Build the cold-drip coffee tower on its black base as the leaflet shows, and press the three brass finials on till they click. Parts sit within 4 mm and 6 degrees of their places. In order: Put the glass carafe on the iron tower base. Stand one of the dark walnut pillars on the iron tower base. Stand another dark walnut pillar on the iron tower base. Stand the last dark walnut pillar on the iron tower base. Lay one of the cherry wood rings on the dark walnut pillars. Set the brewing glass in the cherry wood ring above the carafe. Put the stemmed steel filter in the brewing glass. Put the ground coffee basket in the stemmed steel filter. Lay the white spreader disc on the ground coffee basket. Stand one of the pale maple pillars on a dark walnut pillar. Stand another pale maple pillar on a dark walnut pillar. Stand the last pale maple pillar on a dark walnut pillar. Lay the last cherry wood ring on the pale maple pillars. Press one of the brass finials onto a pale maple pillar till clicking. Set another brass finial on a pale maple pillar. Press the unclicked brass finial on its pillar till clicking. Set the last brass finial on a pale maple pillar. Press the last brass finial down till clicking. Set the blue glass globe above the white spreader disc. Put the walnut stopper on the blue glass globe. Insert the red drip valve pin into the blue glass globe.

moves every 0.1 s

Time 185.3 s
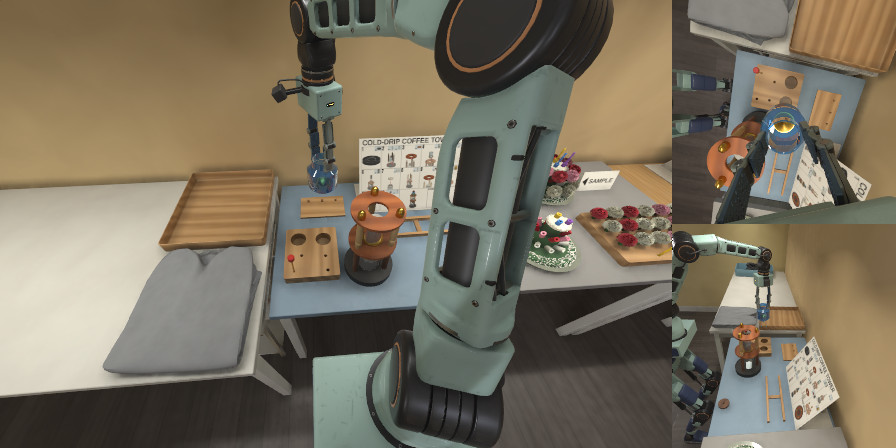C550 R492586381500600501448499585055e536508304

R535468480
R540474477
R543479476
R543485475
R544490475
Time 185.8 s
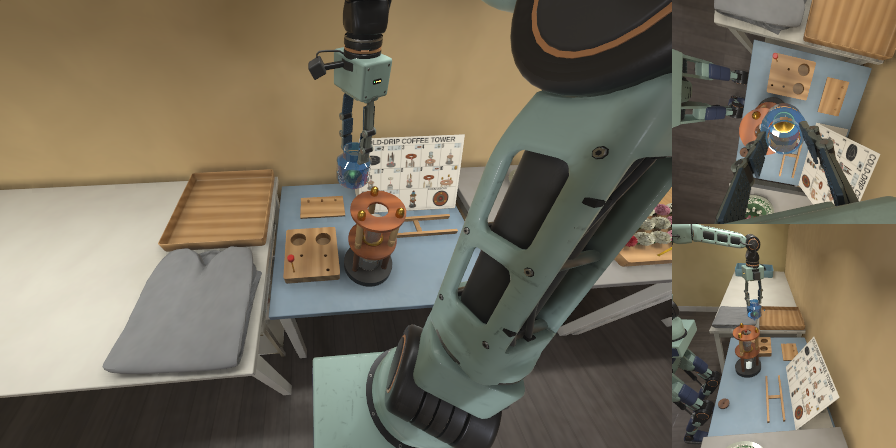C550 R511574370499600501448499585055e538499284

R541499477
R534511481
R523519487
R511521494
R503516498
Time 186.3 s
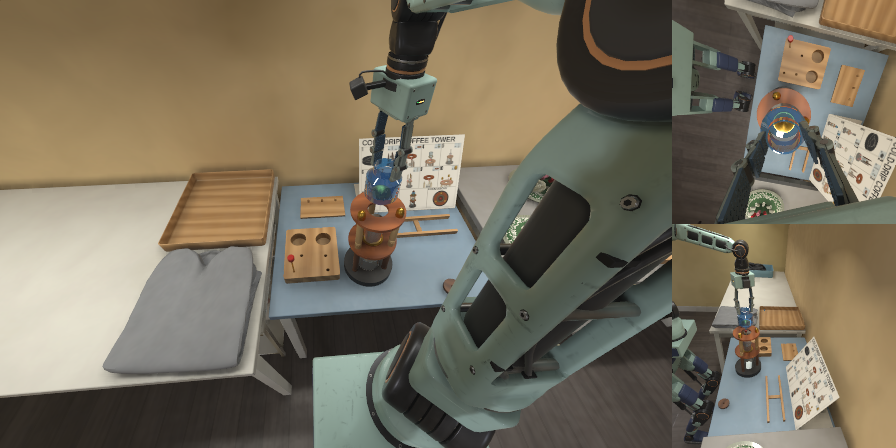C550 R529578360500600501448499585055e535497273

R500508500
R500501500
hold
hold
R500500500
R500502500
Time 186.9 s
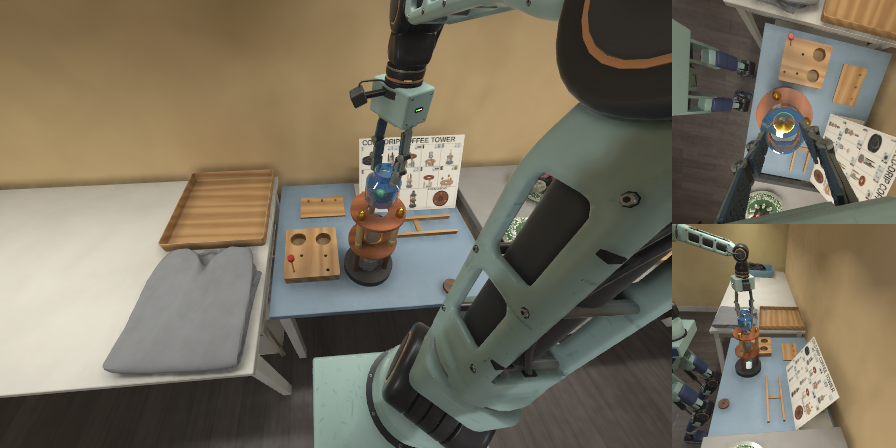C550 R529581360500600500448500585055e535497273

R499504501500500501500
R499505501
R500505500
R500505500
R500504500
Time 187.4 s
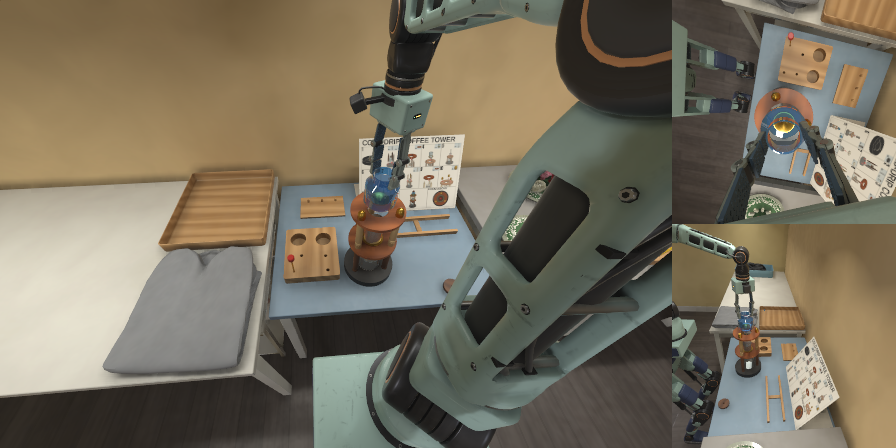C550 R529584360499600500448499585055e536497274

R500504500
R500505500
R500505500
R500505500
R500504499
